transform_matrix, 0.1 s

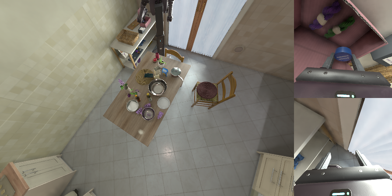R 401 -214 147, 53 5 -85, 9 -100 0, 80. L 411 347 105, 3 49 -87, -100 5 0, 53. Base. Camera -2033 103 1544, 36 14 -92, -4 -99 -16
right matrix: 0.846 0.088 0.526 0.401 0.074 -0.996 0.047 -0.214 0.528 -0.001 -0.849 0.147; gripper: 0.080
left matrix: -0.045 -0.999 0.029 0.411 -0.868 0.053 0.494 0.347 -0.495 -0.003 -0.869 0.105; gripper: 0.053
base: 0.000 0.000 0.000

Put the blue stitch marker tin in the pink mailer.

right matrix: 0.846 0.088 0.527 0.401 0.074 -0.996 0.047 -0.213 0.529 -0.001 -0.849 0.147
left matrix: -0.051 -0.998 0.036 0.411 -0.864 0.062 0.500 0.345 -0.501 -0.006 -0.865 0.072; gripper: 0.048
